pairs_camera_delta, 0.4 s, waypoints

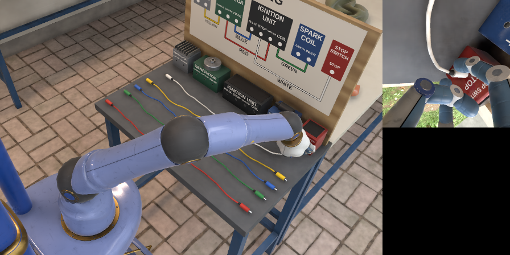R 325 72 1155, 34 30 89, 61 -79 4, 29, tips 0 28 103, 17 10 146, -18 9 146. Base. Camera 910, 5 -68 -73

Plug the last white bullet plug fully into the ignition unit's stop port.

position x=-4 y=-8 z=-14 rotation rx=+0.0 ry=-0.2 rz=-0.2 grip=-16 thumb thumb_x=+0 thumb_y=-34 thumb_z=+24 index index_x=+1 index_y=+1 index_z=-14 middle middle_x=-1 middle_y=+2 middle_z=-14
